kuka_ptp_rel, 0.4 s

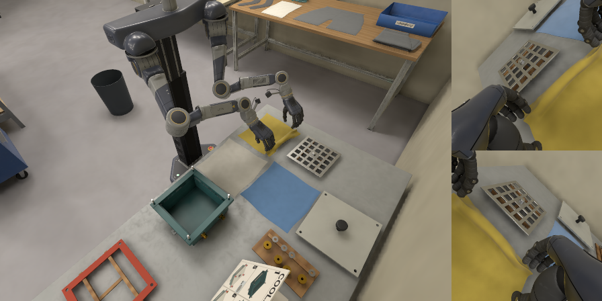R joints 12 65 -96 78 29 -64 72, 550 32 47, 4 0 -100, 99 16 4, 46, tips 15 17 125, 21 77 126, 4 77 125, -12 77 122, -27 80 109. L joints -36 44 76 87 -9 -75 -59, 563 235 46, 4 -1 -100, -97 25 -4, 46, tips 15 -16 125, 21 -77 125, 4 -77 126, -13 -78 121, -28 -80 109. Torso joints 647. Base. Camera 976 -631 916, -47 44 -76, 73 68 -5

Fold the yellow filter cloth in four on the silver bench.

R: PTP_REL {A1 1.80, A2 -2.19, A3 -1.61, A4 6.82, A5 -3.70, A6 -4.36, A7 3.78}
R: GRIP(45.6)
L: PTP_REL {A1 -5.42, A2 -3.85, A3 4.36, A4 7.09, A5 2.66, A6 -3.12, A7 -0.42}
L: GRIP(46.6)
